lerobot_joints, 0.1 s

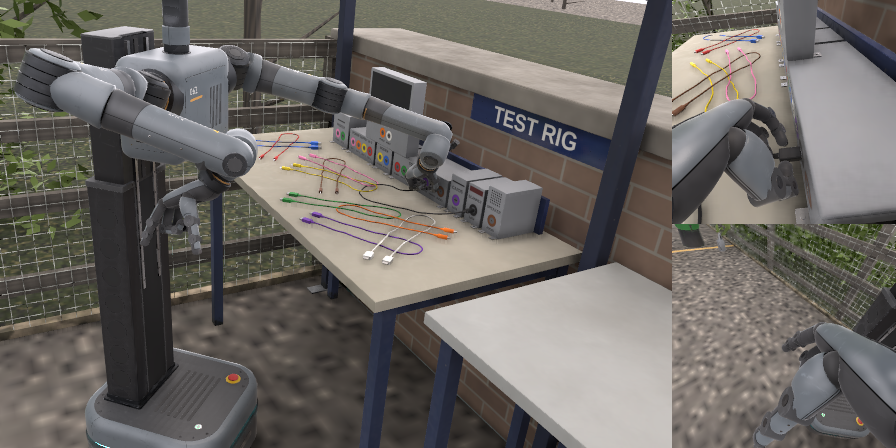R joints 73 113 -89 121 -83 106 43, 280 -438 1021, 4 -46 -89, -97 19 -14, 71, tips 17 -13 122, 29 105 124, 6 44 75, -13 40 67. L joints 66 41 -66 29 -134 95 -19, 647 467 880, 31 38 -87, 85 -51 8, 9, tips 18 -28 108, 26 -64 109, 6 -44 75, -13 -40 67. Torso joints 677. Base. Camera 854 -1386 1568, -24 88 -41, 96 29 7
{"right_j1.pos": 73.3, "right_j2.pos": 113.0, "right_j3.pos": -88.9, "right_j4.pos": 120.8, "right_j5.pos": -82.7, "right_j6.pos": 106.4, "right_j7.pos": 42.6, "right_grip.pos": 74, "right_thumb_x.pos": 16.9, "right_thumb_y.pos": -12.9, "right_thumb_z.pos": 121.9, "right_index_x.pos": 29.0, "right_index_y.pos": 105.0, "right_index_z.pos": 123.5, "right_middle_x.pos": 5.6, "right_middle_y.pos": 44.0, "right_middle_z.pos": 75.4, "right_ring_x.pos": -13.1, "right_ring_y.pos": 40.0, "right_ring_z.pos": 66.7, "left_j1.pos": 66.1, "left_j2.pos": 41.3, "left_j3.pos": -65.6, "left_j4.pos": 28.8, "left_j5.pos": -133.7, "left_j6.pos": 94.8, "left_j7.pos": -18.6, "left_grip.pos": 10, "left_thumb_x.pos": 17.6, "left_thumb_y.pos": -28.1, "left_thumb_z.pos": 107.9, "left_index_x.pos": 25.6, "left_index_y.pos": -64.5, "left_index_z.pos": 108.7, "left_middle_x.pos": 5.6, "left_middle_y.pos": -43.6, "left_middle_z.pos": 74.7, "left_ring_x.pos": -13.1, "left_ring_y.pos": -39.9, "left_ring_z.pos": 67.0, "t1.pos": 677.1, "forward.pos": 0.0, "left.pos": 0.0, "turn_left.pos": 0.0}

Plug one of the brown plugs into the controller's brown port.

{"right_j1.pos": 73.3, "right_j2.pos": 113.1, "right_j3.pos": -88.9, "right_j4.pos": 120.9, "right_j5.pos": -82.7, "right_j6.pos": 106.3, "right_j7.pos": 42.6, "right_grip.pos": 74, "right_thumb_x.pos": 16.8, "right_thumb_y.pos": -12.7, "right_thumb_z.pos": 121.9, "right_index_x.pos": 29.1, "right_index_y.pos": 105.0, "right_index_z.pos": 123.5, "right_middle_x.pos": 5.6, "right_middle_y.pos": 43.6, "right_middle_z.pos": 75.1, "right_ring_x.pos": -13.0, "right_ring_y.pos": 40.1, "right_ring_z.pos": 66.6, "left_j1.pos": 65.9, "left_j2.pos": 44.3, "left_j3.pos": -65.6, "left_j4.pos": 34.3, "left_j5.pos": -132.5, "left_j6.pos": 97.6, "left_j7.pos": -16.7, "left_grip.pos": 11, "left_thumb_x.pos": 17.1, "left_thumb_y.pos": -26.8, "left_thumb_z.pos": 107.8, "left_index_x.pos": 25.6, "left_index_y.pos": -65.9, "left_index_z.pos": 108.7, "left_middle_x.pos": 5.6, "left_middle_y.pos": -43.3, "left_middle_z.pos": 74.8, "left_ring_x.pos": -13.3, "left_ring_y.pos": -39.9, "left_ring_z.pos": 67.1, "t1.pos": 677.2, "forward.pos": 0.4, "left.pos": 0.0, "turn_left.pos": 0.0}
